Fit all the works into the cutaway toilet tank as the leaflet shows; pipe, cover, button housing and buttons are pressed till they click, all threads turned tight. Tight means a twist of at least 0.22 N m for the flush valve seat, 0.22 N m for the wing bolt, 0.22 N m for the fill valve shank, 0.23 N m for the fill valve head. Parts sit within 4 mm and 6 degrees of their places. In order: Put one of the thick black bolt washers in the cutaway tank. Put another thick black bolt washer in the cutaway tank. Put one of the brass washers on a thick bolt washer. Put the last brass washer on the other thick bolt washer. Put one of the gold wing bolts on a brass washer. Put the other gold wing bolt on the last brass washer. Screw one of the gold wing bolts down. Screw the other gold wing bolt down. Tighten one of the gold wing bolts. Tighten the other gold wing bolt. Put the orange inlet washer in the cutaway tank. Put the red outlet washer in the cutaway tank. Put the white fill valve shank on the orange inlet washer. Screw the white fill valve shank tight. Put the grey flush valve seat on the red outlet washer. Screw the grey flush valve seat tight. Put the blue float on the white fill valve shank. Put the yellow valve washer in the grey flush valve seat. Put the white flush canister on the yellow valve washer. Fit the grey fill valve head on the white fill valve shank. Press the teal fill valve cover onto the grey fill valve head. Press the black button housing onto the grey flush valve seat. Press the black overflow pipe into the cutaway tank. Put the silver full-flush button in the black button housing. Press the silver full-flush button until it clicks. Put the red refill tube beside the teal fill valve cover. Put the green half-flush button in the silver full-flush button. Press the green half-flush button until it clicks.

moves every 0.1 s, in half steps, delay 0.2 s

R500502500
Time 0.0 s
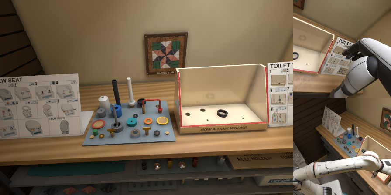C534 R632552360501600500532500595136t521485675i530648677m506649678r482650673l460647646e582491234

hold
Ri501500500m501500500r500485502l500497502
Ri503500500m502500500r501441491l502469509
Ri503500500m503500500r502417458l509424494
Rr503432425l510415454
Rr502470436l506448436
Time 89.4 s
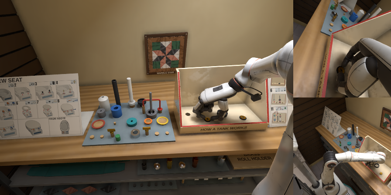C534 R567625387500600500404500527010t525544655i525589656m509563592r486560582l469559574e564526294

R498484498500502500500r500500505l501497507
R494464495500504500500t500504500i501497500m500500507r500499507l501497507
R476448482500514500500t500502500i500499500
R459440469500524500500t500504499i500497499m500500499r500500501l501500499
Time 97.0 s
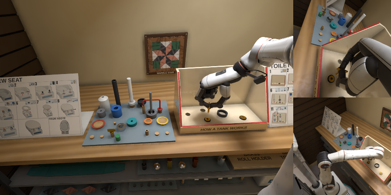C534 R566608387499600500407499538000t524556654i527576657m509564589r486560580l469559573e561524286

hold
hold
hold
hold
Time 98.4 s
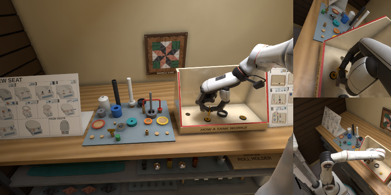C534 R566614388499600499407500537000t525555654i527576657m509564589r485561579l469559572e562524289

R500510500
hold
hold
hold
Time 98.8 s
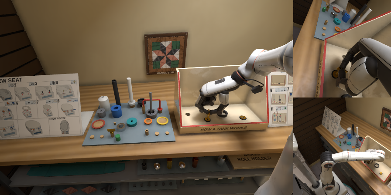C534 R566616387499600499407499537000t525555654i527576657m509564589r485561579l469559572e562524289

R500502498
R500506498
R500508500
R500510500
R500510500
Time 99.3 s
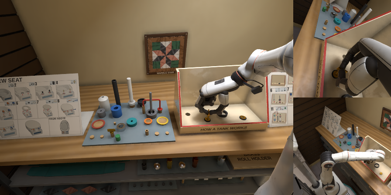C534 R566617387499600499407499537000t525555654i527576657m509564589r485561579l469559572e562525289

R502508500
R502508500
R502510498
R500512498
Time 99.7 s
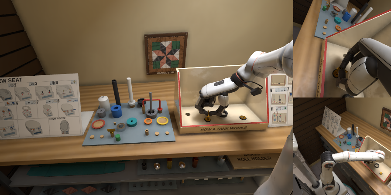C534 R567619388499600499407499537000t525555654i527576657m509564589r485561579l469559572e562525290

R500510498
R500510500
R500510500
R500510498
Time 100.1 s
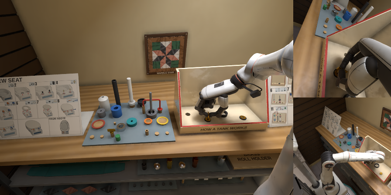C534 R567621387499600499407499537000t525555654i527576657m509564589r485561579l469559572e563525290

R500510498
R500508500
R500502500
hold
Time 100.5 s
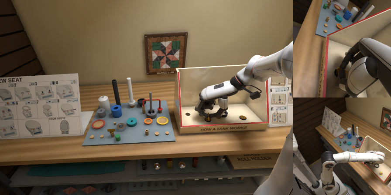C534 R567622387499600499407499537000t525555654i527576656m509564589r485561579l469559572e563525291

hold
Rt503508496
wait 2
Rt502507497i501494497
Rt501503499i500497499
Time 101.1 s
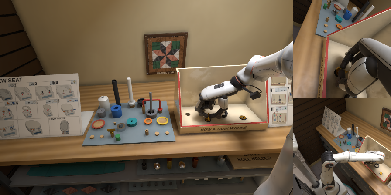C534 R567622387499600499407499537000t525554654i527576657m509564589r485561579l469559572e563525291

Rt500499500i500501500
hold
Rt500498500i500502500
Rt500498500i500502500
Rt500496500i499505500m500500501r500500501l500500501
Rt500496500i499506500m500499507r501496504l500500504
Rt500498500m500499508r500497509l500499505
Ri499502500m499500508r500499506l501497508
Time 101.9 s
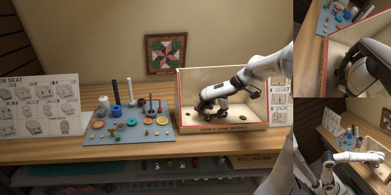C534 R567622387499600499407499537002t525549654i527582657m509564591r486559581l468559574e563525291

R500500498m499499508r500500504
R498486498t499501500m500500503r500500503l501499503
R494470497t499499500i499501500m500500503r500500503l501500502
R477458484500502500500m500500503r500500503l501500502
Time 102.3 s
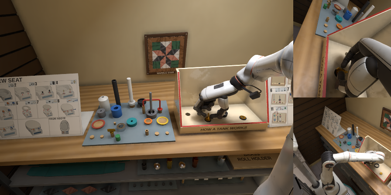C534 R566621387499600499407499537003t525549654i526584657m509563601r486557589l469556581e562525290

R455454466500504500500t500499500m500499504r500500503
R434452453500510500500r500500503l500499502
R422454450500518500500m500500502
R412458449498526500500
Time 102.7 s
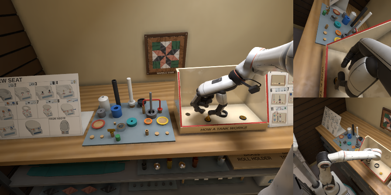C534 R558611381499600500409500541004t524548654i525586657m509562604r486557592l470556584e557523279

R408466451498530500500
R403476462500530502500
R397486470500532502500
R398496482500532502500
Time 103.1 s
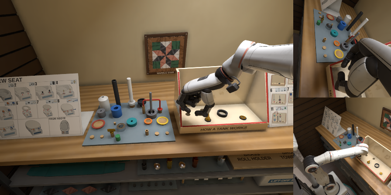C534 R538603372500600499419501559004t524548654i525586657m509562605r486557593l469555585e552523256

R403506492502532502500
R412512499502530502500
R420512501500528502500
R422512500500526502500
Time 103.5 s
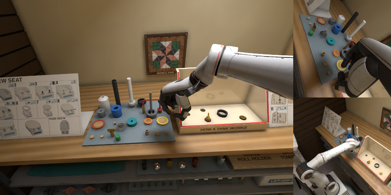C534 R517604369500600499436501577004t524548654i525586657m509562605r486557593l469555585e558526247

R422514500502526500500
R422516500502526500500
R422516502502526502500
R420518503502526502500
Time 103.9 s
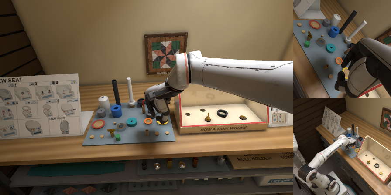C534 R500606369501600499452501588004t524548654i525586657m509562605r486557593l469555585e564525251

R418518501502526502500
R416518501502528500500
R404520502500530500500
R396526501500530502500
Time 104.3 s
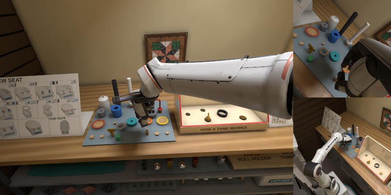C534 R482609370501600500471500596004t524548654i525586657m509562605r486557593l469555585e561523263

R396528501500528502500
R402528500502524500500
R422528502502518500500
R446526500500512502500
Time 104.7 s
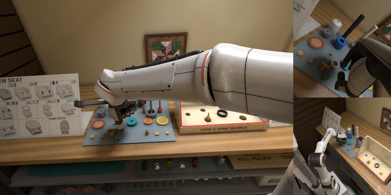C534 R460614370501600500491500600004t524548654i525586657m509562605r486557593l469555585e546523277

R476516500
R496506500500502502500
hold
hold
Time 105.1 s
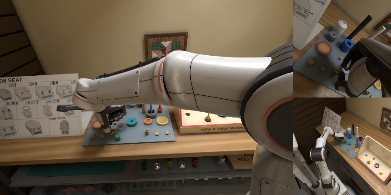C534 R452618370501600500497500600004t524548654i525586657m509562605r486557593l469555585e539524281

hold
hold
hold
R504500500
hold
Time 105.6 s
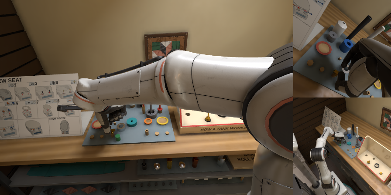C534 R452617371500600501497499600004t524548654i525586657m509562605r486557593l469555585e540524281

hold
hold
R500520500500498500500
R500536500
R502536500
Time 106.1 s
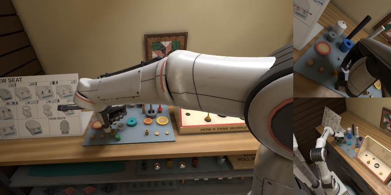C534 R453618371500600501497499600004t524548654i525586657m509562605r486557593l469555585e540524281

R502522498500500502500
R502512500
hold
R502502500
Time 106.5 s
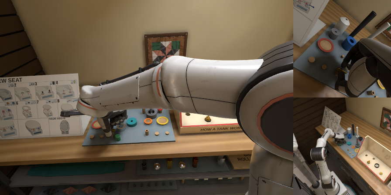C534 R453624370500600500496500600004t524548654i525586657m509562605r486557593l469555585e539524282

Rt500503500i500497500
Rt500505500i501495500
Ri501495500
Rt500503500i501494500
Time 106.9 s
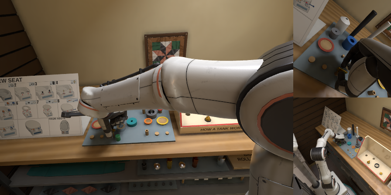C534 R453624371499600500496500600001t524551654i525583657m509562605r486557593l469555585e539524282

Rt500503500i500495500
Rt500503500i500494500
Rt500499500i500498499
Rt501502498i501496497m500500499r500500499l501500499
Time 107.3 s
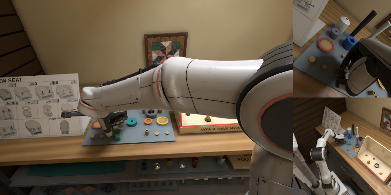C534 R453624371499600500496500600000t524554655i526578658m509562605r486557593l469555585e539524282

Rt501506497i501494496m500499495r500500496l501501496
Rt501509496i501492496
Rm500500495r500500496l501501496
Ri502492496m500500495r500500496l501501496
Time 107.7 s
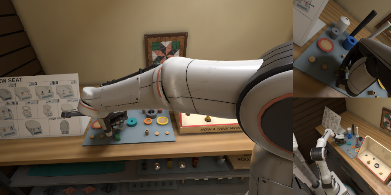C534 R453624371499600500496500600000t525555654i526576656m509561601r486557590l470556581e539524282

Rr500501496
Rm500500496r500501496l500501497
Ri501492496m500500496r500501496l500501497
R500498498
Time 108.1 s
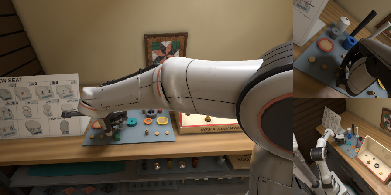C534 R453624371499600500496499600000t525555654i527576656m509561596r486558585l470557577e539524282

R500484498m500500496r499501496l500501497
R502470500
R506462500m500501497r499502498l500501498
R512464499500502500500
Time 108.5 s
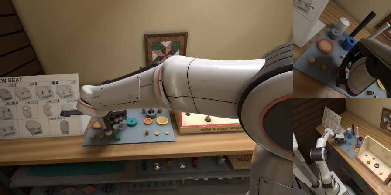C534 R453621371499600501496499600000t524555654i527576657m509562591r486559581l469559574e540524281

R538470497500508500500m500502498r500502499
R568478498500514500500
R592482498500520498500
R604482497500526498500
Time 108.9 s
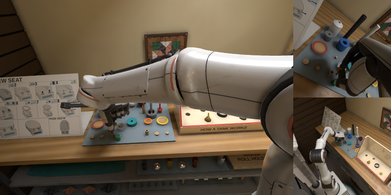C534 R461614370499600501502499600000t524555654i527576657m509564589r486561580l469559573e546523277

R608484497500530498500
R612486497500532498500
R610488497500534498500
R612486497498536496500
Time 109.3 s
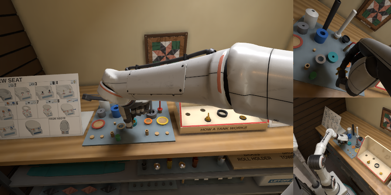C534 R483610370499600501523499597000t524555654i527576657m509564589r486561580l469559573e557522269

R610488499498536496500
R610488501500538496500
R612490501500538496500
R611492503500536496500
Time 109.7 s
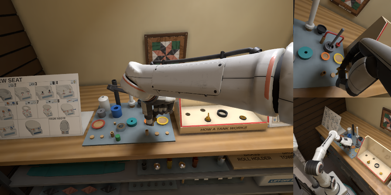C534 R507607369499600501548500588000t524555654i527576657m509564589r486561580l469559573e563523261

R611494509500536496500
R611496513500536496500
R610500519500534496500
R610502523500532496500
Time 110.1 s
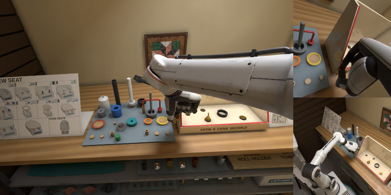C534 R531605371499600501569500572000t524555654i527576657m509564589r486561580l469559573e564524255

R610502525500528496500
R610502525500524496500
R611502527500516496500
R611502527502508496500
